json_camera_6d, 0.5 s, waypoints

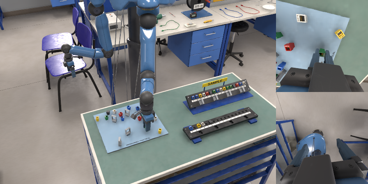R -543 -156 2078, 2 78 62, -53 -52 67, 94. L 52 209 1506, 2 80 60, 38 55 -74, 20. Base. Camera 1148, -3 -78 -62
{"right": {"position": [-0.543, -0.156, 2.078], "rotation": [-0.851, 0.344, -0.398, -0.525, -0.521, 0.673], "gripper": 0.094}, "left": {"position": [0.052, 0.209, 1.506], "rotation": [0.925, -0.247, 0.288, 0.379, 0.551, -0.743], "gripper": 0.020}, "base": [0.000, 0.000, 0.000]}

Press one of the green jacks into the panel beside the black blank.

{"right": {"position": [-0.543, -0.157, 2.078], "rotation": [-0.847, 0.351, -0.400, -0.531, -0.514, 0.674], "gripper": 0.094}, "left": {"position": [0.102, 0.183, 1.490], "rotation": [1.000, -0.024, -0.018, -0.002, 0.537, -0.843], "gripper": 0.000}, "base": [0.000, 0.000, -0.001]}
